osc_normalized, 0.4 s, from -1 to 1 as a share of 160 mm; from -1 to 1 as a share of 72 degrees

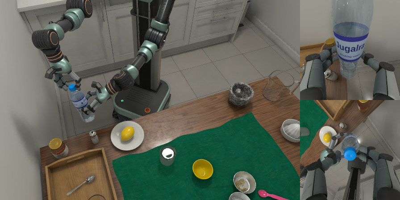R 667 -1 1040, 6 23 -97, 11 -97 -22, 44, tips 0 -31 145, 12 30 147, -12 30 147. L 671 28 921, 63 -65 -43, -76 -62 -19, 48, tips 0 32 144, 12 -32 146, -12 -33 146. Camera 1119 576 1800, -55 -25 -79, -42 91 1

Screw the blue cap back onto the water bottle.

[-0.008, -0.010, -0.005, -0.034, -0.134, 0.586, 0.30, 0.000, 0.000, 0.000, 0.000, 0.000, 0.000, 0.000, 0.000, 0.000, 0.000, 0.000, 0.000, 0.000, 0.000, 0.000, 0.48, 0.000, 0.000, 0.000, 0.000, 0.000, 0.000, 0.000, 0.000, 0.000]
